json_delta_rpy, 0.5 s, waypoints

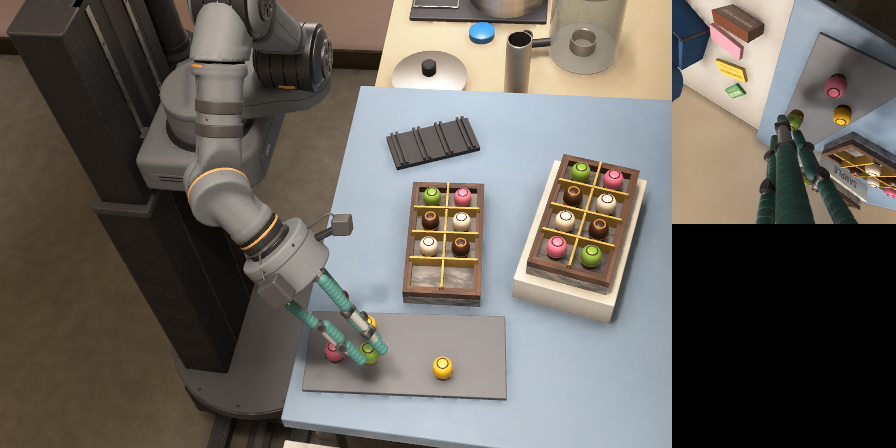R 393 -374 953, 63 -26 -73, -68 28 -68, 28. Base. Camera 571 -888 1947, -21 57 -80, 97 19 -12

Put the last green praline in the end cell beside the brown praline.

{"arm": {"position": {"x": 88.6, "y": 140.8, "z": 6.4}, "rotation": {"roll": 0.0, "pitch": -0.1, "yaw": 0.1}, "grip": 0.21}, "base": {"forward": 0.0, "left": 0.1, "turn_left": 0.0}}
